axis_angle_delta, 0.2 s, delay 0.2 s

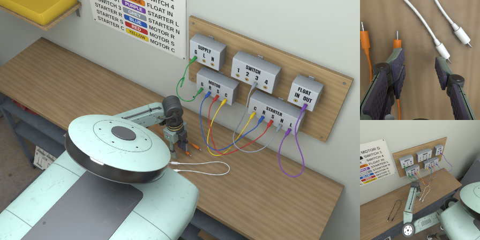R 549 126 47, -2 -9 -100, -99 12 1, 43. Base. Camera -239 -437 1410, 52 37 -77, 56 -83 -1

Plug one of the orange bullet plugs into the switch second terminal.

position: 3.5 -0.1 -0.4; rotation: 0.52 -0.63 -0.58 0.9
